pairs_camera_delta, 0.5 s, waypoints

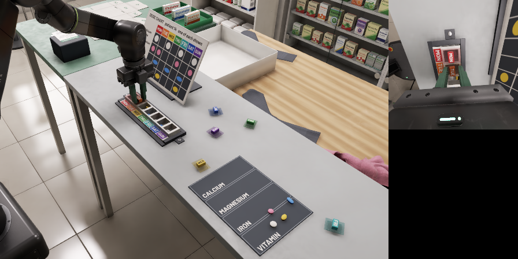R -185 -108 1211, 1 77 64, 78 -41 48, 25. Base. Camera 729, -1 -77 -64

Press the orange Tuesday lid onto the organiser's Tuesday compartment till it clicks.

position x=+16 y=-3 z=-35 rotation rx=-0.2 ry=+4.5 rz=+3.8 grip=+1 | base forward=+0 left=+0 turn_left=+0.0
